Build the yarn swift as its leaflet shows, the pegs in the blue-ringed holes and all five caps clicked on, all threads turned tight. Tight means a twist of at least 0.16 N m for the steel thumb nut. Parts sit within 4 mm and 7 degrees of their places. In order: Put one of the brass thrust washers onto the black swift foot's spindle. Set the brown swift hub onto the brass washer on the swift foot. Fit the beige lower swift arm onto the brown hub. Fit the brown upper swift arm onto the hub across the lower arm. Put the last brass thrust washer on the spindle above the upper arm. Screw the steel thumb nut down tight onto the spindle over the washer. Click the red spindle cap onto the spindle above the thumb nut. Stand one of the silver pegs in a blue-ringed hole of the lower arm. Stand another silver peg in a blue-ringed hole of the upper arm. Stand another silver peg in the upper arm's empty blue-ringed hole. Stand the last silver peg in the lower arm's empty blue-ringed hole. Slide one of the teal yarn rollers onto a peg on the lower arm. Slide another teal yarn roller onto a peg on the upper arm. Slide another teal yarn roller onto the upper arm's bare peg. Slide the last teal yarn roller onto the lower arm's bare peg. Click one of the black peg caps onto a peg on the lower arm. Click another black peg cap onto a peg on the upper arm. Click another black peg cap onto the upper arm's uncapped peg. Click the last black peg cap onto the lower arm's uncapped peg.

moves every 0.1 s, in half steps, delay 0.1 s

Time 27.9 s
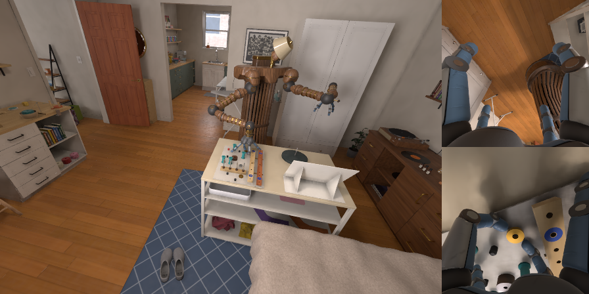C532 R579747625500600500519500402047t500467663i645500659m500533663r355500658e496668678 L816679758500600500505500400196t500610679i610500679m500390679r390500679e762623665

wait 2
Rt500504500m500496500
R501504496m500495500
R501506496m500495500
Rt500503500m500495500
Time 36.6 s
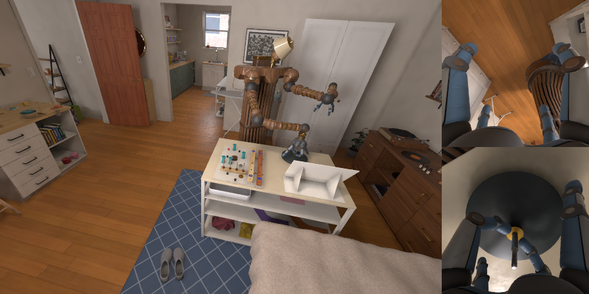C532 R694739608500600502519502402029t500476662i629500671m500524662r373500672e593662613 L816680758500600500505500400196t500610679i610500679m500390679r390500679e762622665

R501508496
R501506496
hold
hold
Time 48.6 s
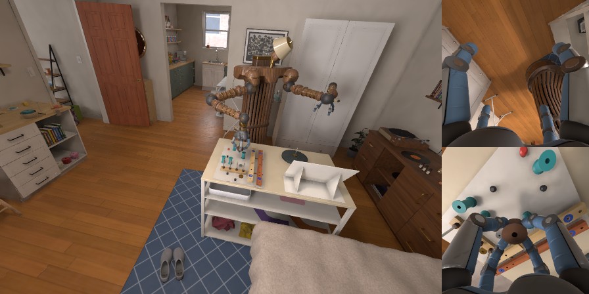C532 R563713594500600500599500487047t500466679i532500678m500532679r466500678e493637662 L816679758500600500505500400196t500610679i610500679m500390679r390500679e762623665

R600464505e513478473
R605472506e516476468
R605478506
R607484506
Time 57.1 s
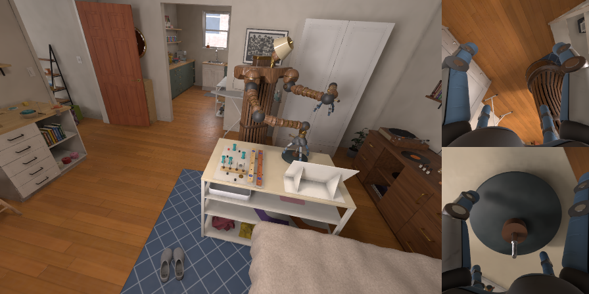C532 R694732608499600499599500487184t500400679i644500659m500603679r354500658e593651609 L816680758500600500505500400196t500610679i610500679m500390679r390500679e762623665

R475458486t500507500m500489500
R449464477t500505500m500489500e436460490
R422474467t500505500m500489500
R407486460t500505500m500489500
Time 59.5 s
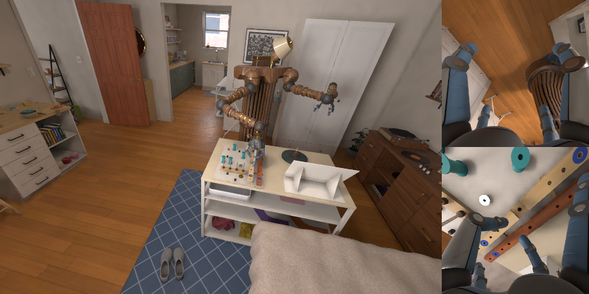C532 R583722566501600501598500479042t500466677i643500660m500528676r360500663e515639635 L816679758500600500505500400196t500610679i610500679m500390679r390500679e762623665

R492536491t500499501i505500496m500508502r495500496
R500530497i503500497m500508503r497500497
R503522497i503500497
R501514496
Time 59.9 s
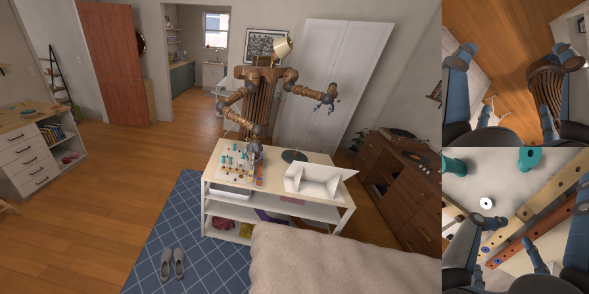C532 R582728565500600500598500478050t500465678i644500659m500535679r355500658e515643635 L816679758500600500505500400196t500610679i610500679m500390679r390500679e762623665

R501508496r499500499
hold
hold
R500516497
R501528499e472494525
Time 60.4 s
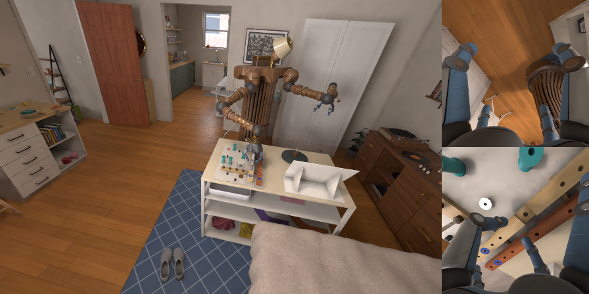C532 R582729565500600500598500478051t500465678i645500658m500535679r354500658e516644636 L816679758500600500505500400196t500610679i610500679m500390679r390500679e762623665

R501536499
R500538497
R500538497
R501530496
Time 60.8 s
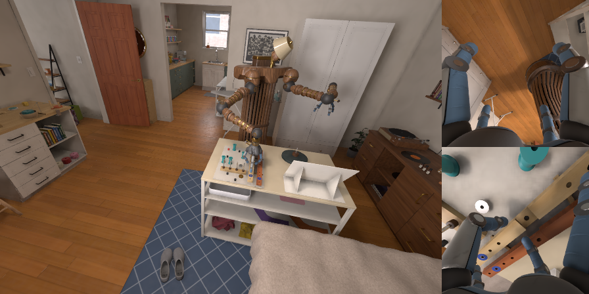C532 R582736565500600500598500478051t500465678i646500658m500535679r354500658e517647636 L816679758500600500505500400196t500610679i610500679m500390679r390500679e762623665

R501524496
R500520497
R501516499
R501512499
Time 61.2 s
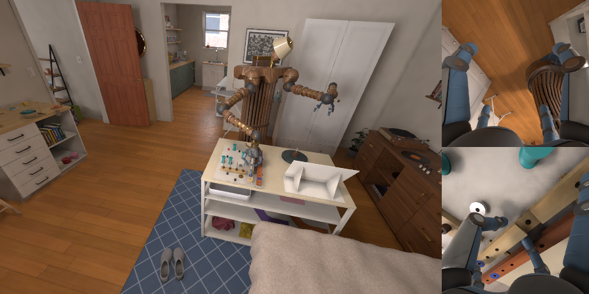C532 R582741565500600500598500478049t500465678i646500658m500534678r354500658e517649636 L816679758500600500505500400196t500610679i610500679m500390679r390500679e762623665

R501512496
Rm501503501
hold
Rm500505502
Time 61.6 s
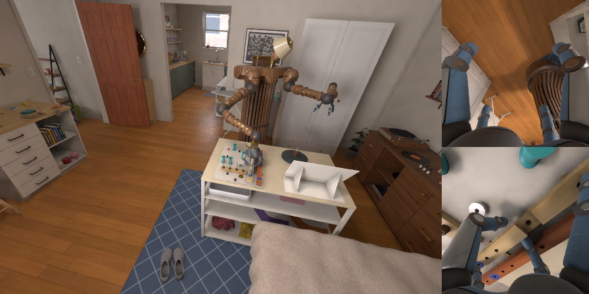C532 R582741565501600500598499478048t500465678i646500658m500532678r354500658e517650636 L816679758500600500505500400196t500610679i610500679m500390679r390500679e762623665

R501506499m500506502
R501496499
R503482497m500506502
R503470497e466464520
R503468497m500499500e466462520
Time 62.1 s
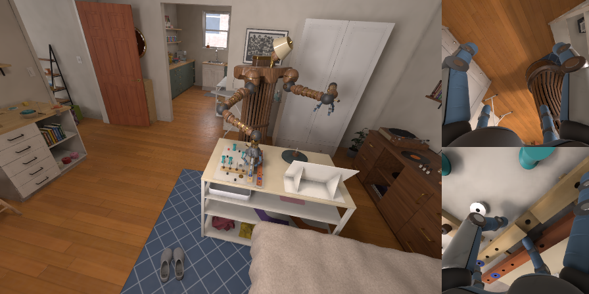C532 R582738565500600500598500478053t500465678i646500658m500538680r354500658e516647636 L816679758500600500505500400196t500610679i610500679m500390679r390500679e762623665

R501474496m500497499e466470522
R501480496e467472521
R501484496e467478524
R501488496e469478522
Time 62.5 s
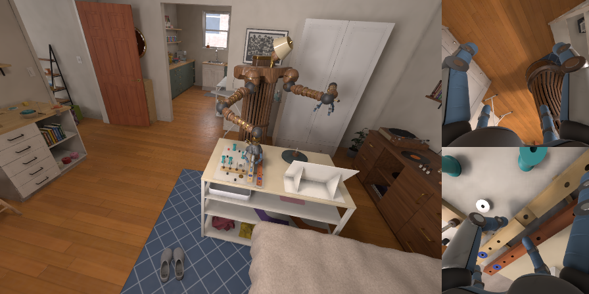C532 R582732565500600500598500479051t500465679i646500658m500536679r354500658e516644636 L816679758500600500505500400196t500610679i610500679m500390679r390500679e762623665

R500492497e469478522
R500496497e469484525
hold
R501502496
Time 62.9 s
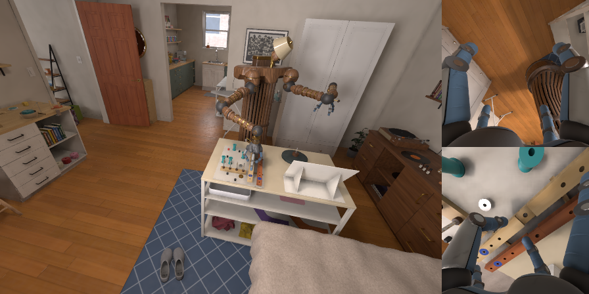C532 R582730566500600500598500478051t500465679i646500658m500536679r354500658e515643636 L816679758500600500505500400196t500610679i610500679m500390679r390500679e762622665

hold
hold
R501514496500502500500
R501526496
R501536496
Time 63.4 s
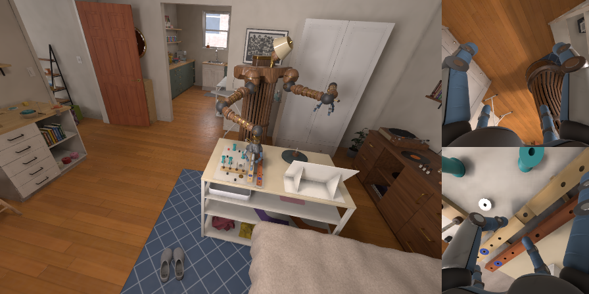C532 R582731565500600500597500478051t500465679i646500658m500536679r354500658e516644636 L816679758500600500505500400196t500610679i610500679m500390679r390500679e762622665

R500538497
R500534497
R501528496
R503524497
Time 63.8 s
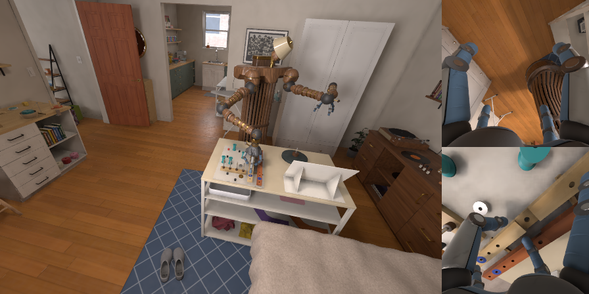C532 R582738565500600500597500478051t500465679i646500658m500536679r354500658e517648636 L816679758500600500505500400196t500610679i610500679m500390679r390500679e762622665

R501520496
R501514496
R500512497
Rm500502501
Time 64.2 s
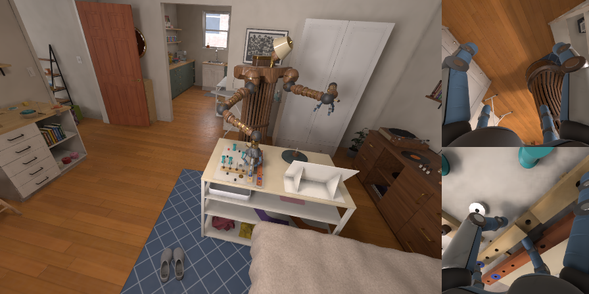C532 R582741565501600500597499478049t500465679i646500658m500533678r354500658e517650636 L816679758500600500505500400196t500610679i610500679m500390679r390500679e762622665

Rm500503501
hold
Rm500504501
Rt500502500m500503501
Rt500504500m500502501
Rt500504500
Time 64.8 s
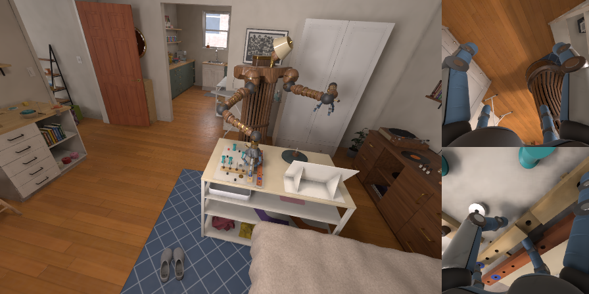C532 R582741565501600500597499477047t500466678i646500658m500533678r354500658e517650637 L816679758500600500505500400196t500610679i610500679m500390679r390500679e762622665

Rt500504500
Rt500504500
R503508497t500504500
Rt500504500
